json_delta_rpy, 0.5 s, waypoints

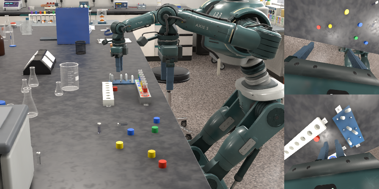R 498 -370 96, -1 0 -100, -38 -92 0, 22. L 387 458 253, 0 -1 -100, -1 -100 1, 110. Base. Camera 600 1770 613, -10 -95 -29, -99 10 0

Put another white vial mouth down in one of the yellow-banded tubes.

{"right": {"position": {"x": 32.5, "y": -75.7, "z": -24.0}, "rotation": {"roll": -0.5, "pitch": -0.7, "yaw": -7.4}}, "left": {"position": {"x": -0.3, "y": 0.6, "z": 0.2}, "rotation": {"roll": 0.3, "pitch": 0.0, "yaw": 0.5}}, "base": {"forward": -0.1, "left": 0.2, "turn_left": 0.0}}
